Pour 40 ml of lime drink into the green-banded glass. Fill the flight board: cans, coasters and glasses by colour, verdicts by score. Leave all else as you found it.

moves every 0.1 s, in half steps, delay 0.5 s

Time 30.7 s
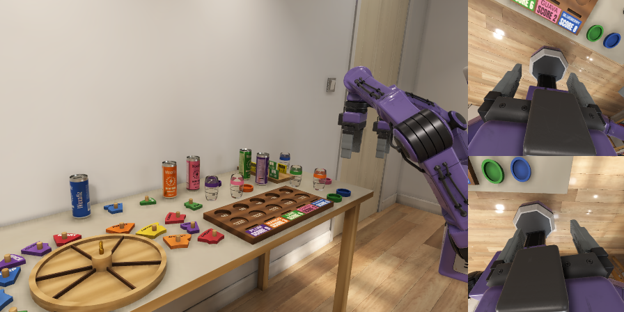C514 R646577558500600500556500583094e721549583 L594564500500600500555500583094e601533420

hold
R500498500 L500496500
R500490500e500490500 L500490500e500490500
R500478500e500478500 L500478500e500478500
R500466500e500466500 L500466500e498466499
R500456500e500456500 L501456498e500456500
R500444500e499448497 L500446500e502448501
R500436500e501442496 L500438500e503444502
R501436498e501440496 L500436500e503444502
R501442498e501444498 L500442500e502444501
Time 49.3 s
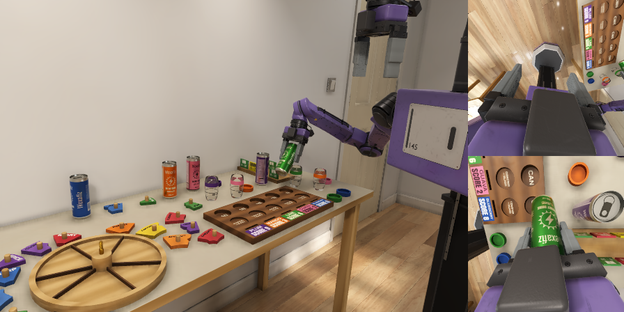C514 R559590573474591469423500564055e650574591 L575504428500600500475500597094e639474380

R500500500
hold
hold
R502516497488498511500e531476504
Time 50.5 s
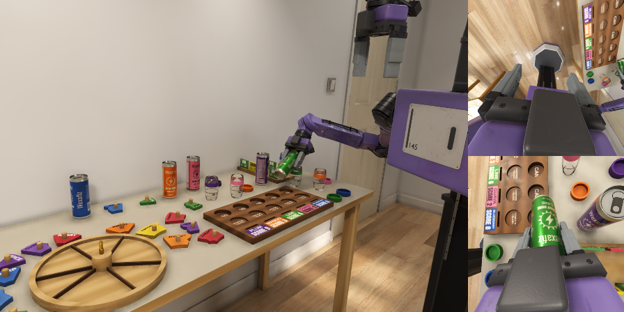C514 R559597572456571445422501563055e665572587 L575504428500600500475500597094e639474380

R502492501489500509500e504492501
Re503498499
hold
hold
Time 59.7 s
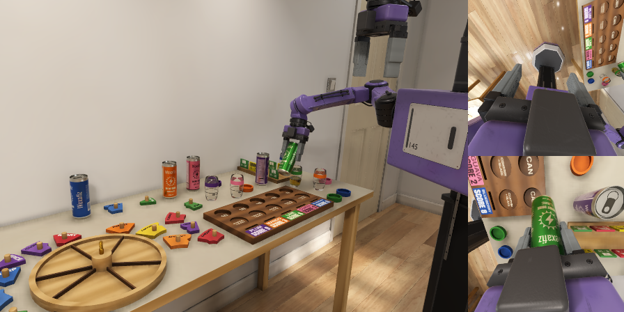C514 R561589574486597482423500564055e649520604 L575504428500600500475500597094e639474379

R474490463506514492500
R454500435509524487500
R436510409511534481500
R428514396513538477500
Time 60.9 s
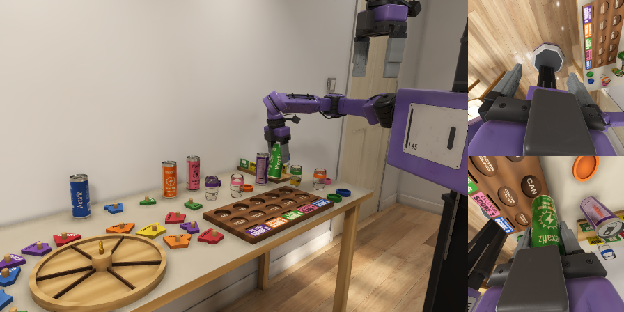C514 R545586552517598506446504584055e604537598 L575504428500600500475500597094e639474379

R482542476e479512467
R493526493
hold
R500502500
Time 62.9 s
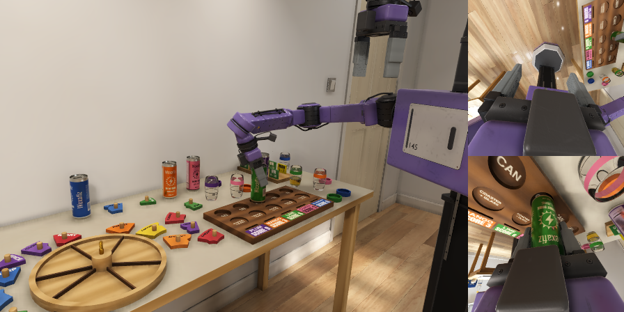C514 R529599527537592510476499597055e576543571 L575504428500600500475500597094e639474380

R500508500
hold
hold
hold
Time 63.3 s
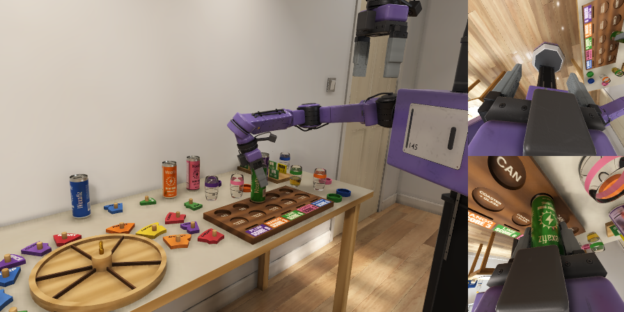C514 R529599527537592510476499597055e576543571 L575504428500600500475500597094e639474380

hold
hold
R500500500500500500513
hold
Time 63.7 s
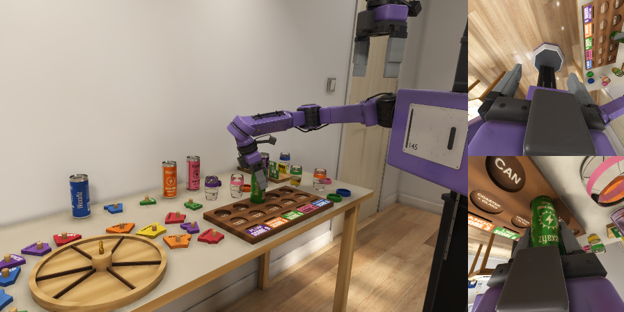C514 R529601527537592510476499597055e576544571 L575504428500600500475500597094e639474380

hold
hold
R500486500
R501464498
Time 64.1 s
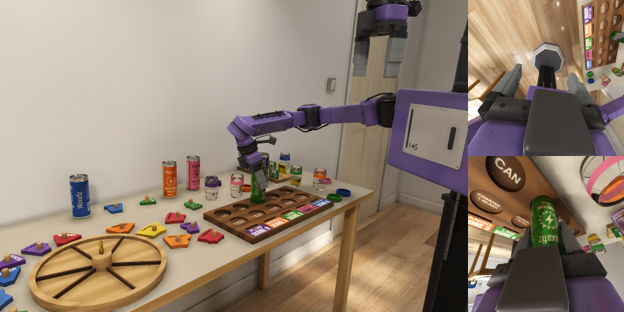C514 R529601527537592510476499597055e576544571 L575504428500600500475500597094e639474380

R500432500e498466506
R501408498e495448504
R502392508500502500500e503430514
R503388524501508503500e511420522 Le498500499
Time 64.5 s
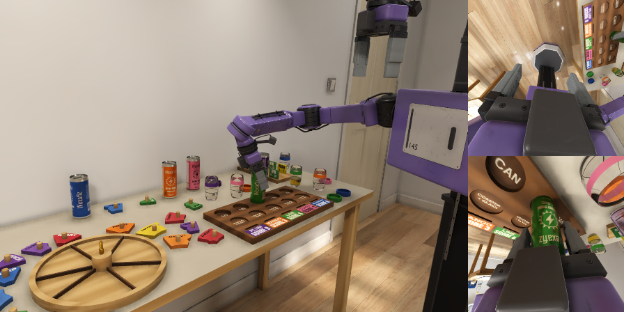C514 R529601527537592510476499597068e576544571 L575504428500600500475500597094e639474380

R505408554500516510500
R508444588502526516500
R510478613501534520500
R511498626502538523500
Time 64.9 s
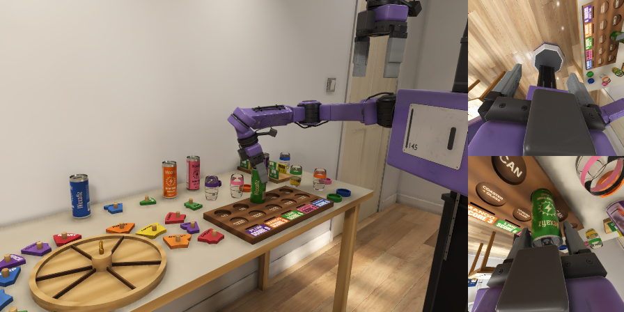C514 R529592527537592510476499597068e575539572 L575504428500600500475500597094e639474380

R511504630500538524500
R512508629502538526500
R512508629502538526500
R512508629502538526500
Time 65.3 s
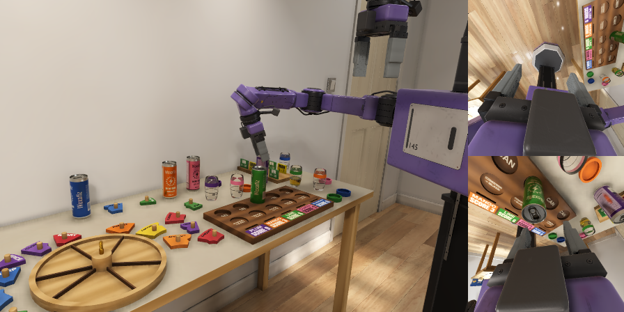C514 R529576534533594508484497599068e580529578 L575505428500600500475500597094e639474379

R509508629500536524500
R510508628500536524500
R508516607501530520500
R506528569503520514500
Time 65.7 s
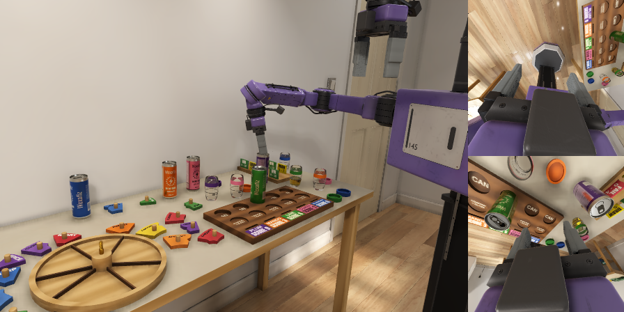C514 R531576556521598502506496600068e594530592 L575504428500600500476500597094e639474379

R503532536503510507500
R501524513
hold
hold
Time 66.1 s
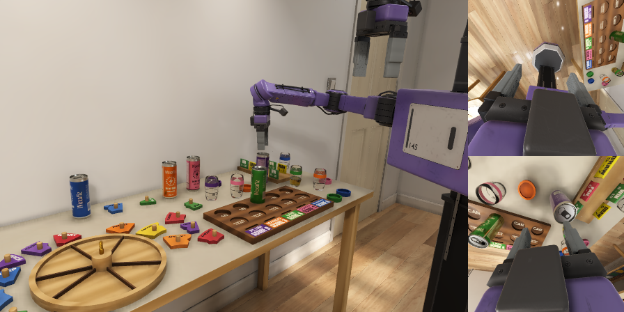C514 R533578577506600500528499596068e610531601 L575504428500600500475500597094e639474379

hold
R503522499500500500507
R504544501
R504566501
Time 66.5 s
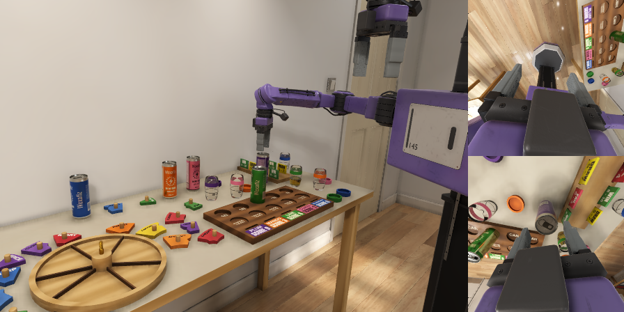C514 R534582587500600500537500593068e616532603 L575504428500600500475500597094e639474379

R502568501
R502562501
R500548500
R501530498
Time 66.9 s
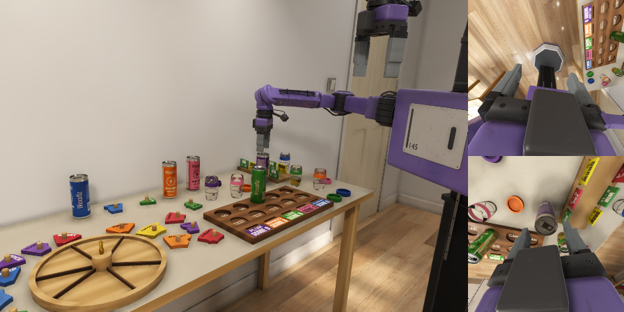C514 R534583587500600500537500593070e616532603 L575504428500600500475500597094e639474379

hold
hold
hold
R500498500499500502494
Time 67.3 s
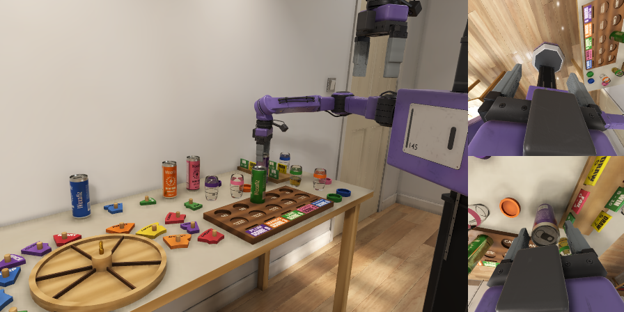C514 R534594587500600500537499593075e616533603 L575504428500600500476500597094e639474379

hold
R500500500500500500494
R500500500
R500500500500500500494
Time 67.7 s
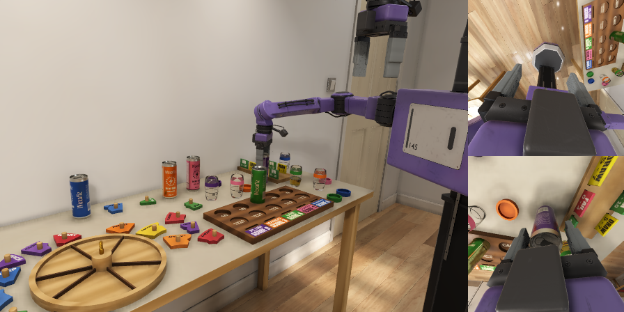C514 R534598587500600500537500593075e616533603 L575504428500600500475500597094e639474379

hold
R500500500500500500494
hold
R500500500500500500494
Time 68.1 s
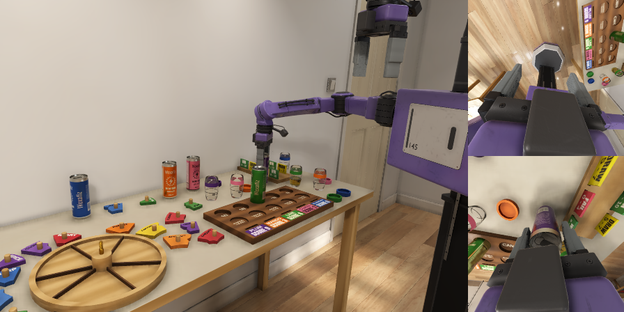C514 R534598587500600500537500593063e616533603 L575504428500600500475500597094e639474379

hold
R500496500
R500480500
R500458500
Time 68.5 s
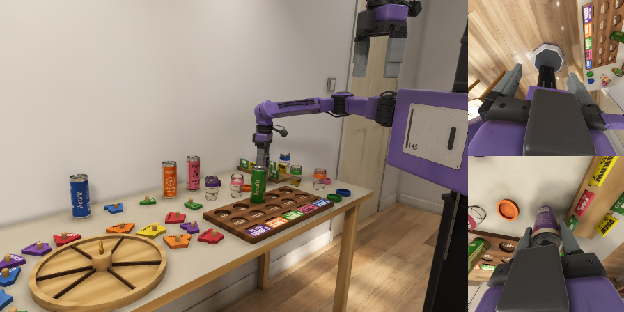C514 R534598587500600500537500593053e616533603 L575504428500600500475500597094e639474379

R499424497
R498398489500502500500
R486390464500506500500
R473402433500510500500
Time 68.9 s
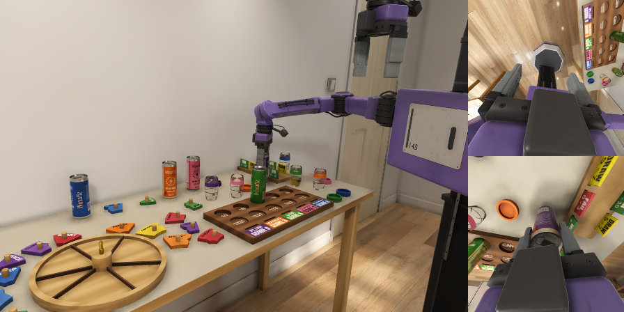C514 R534598587500600500537500593053e616533603 L575504428500600500475500597094e639474379

R457424403500512500500
R449442386500516500500e419488467
R446454376500516500500e412490459
R447458375500518500500e410494451
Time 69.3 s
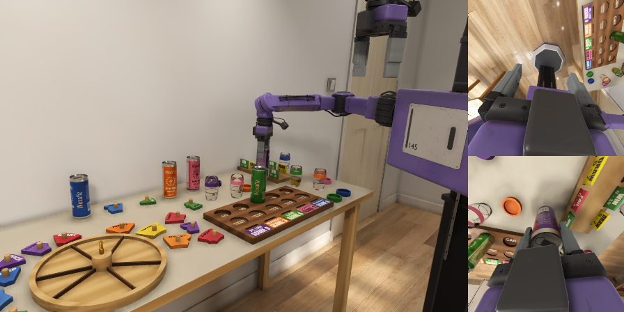C514 R534588587500600500537500593053e617532603 L575504428500600500475500597094e639474379

R447460375500516500500e411488442
R447462375500516500500
R447462375500516500500
R447460375499518502500
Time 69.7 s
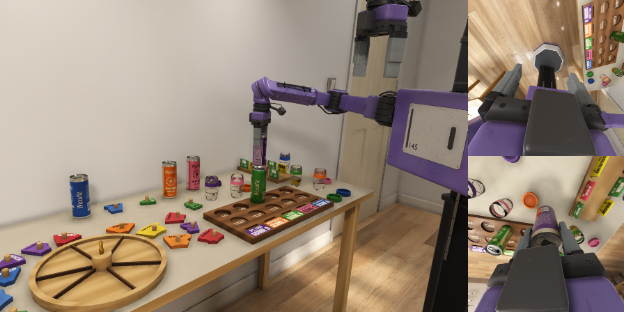C514 R528574573500600500543500590053e607530600 L575504428500600500475500597094e639474380

R447458375499518502500
R447458375501518503500e426472402
R449458376502516501500e432472394
R447460375502516501500e439474384
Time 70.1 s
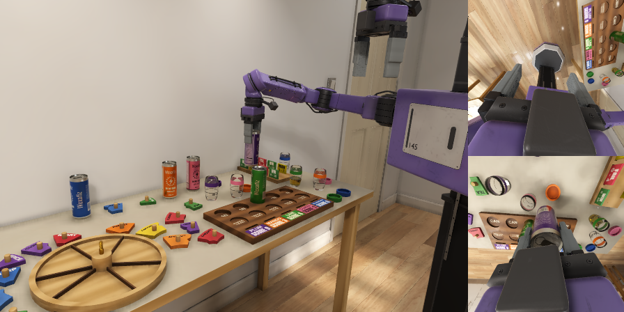C514 R519567552501600500552499585053e592528590 L575504428500600500475500597094e639474379

R447460375499516502500
R448466378499516502500
R453496391499516502500
R461534408499512502500
